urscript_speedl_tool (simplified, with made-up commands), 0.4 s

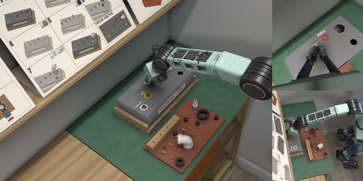R -28 949 981, -23 85 48, 90 0 43, 10. Base. Camera 1871, -7 71 70, 100 10 0

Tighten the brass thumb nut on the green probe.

speedl(in_tool([0.001, 0.000, -0.002, -0.43, -0.01, 0.68]), a=5)
rq_move(217)
set_base([0.000, 0.000, 0.000])
